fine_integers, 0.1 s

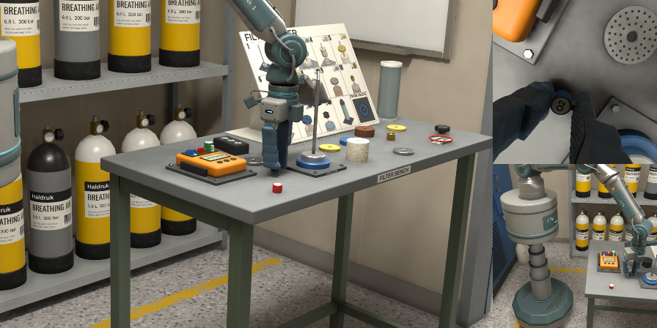R 713 -76 22, -1 0 -100, 78 63 -1, 23. Base. Camera -14 -1642 511, 37 89 -28, 93 -37 4
71321,-7572,2164,-13526,-28275,33,2293,0,0,0

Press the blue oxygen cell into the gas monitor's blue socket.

71379,-7525,4222,-13524,-28267,37,1377,8,24,1
